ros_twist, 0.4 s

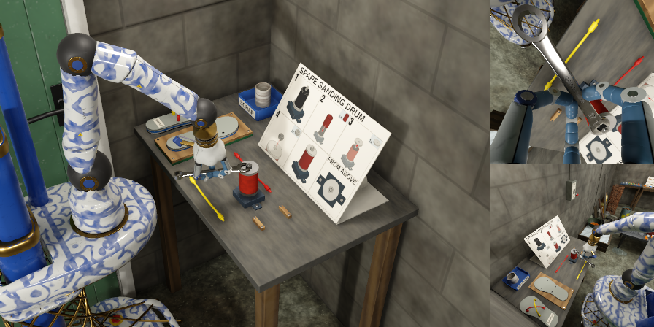R 373 -90 119, 17 13 -98, 98 12 18, 9, tips 0 -8 132, 21 12 133, -5 2 133. Base. Camera -240 -1244 1248, 41 65 -64, 85 -53 0

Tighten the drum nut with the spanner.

twist: {linear: {x: 0.023, y: -0.002, z: 0.000}, angular: {x: 0.00, y: 0.00, z: 0.00}}
gripper: {position: 0.000}
thumb: {thumb_x: 0.000, thumb_y: 0.000, thumb_z: 0.000}
index: {index_x: 0.000, index_y: 0.000, index_z: 0.000}
middle: {middle_x: 0.000, middle_y: 0.000, middle_z: 0.000}
cmd_vel: {linear: {x: 0.000, y: 0.000}, angular: {z: 0.000}}
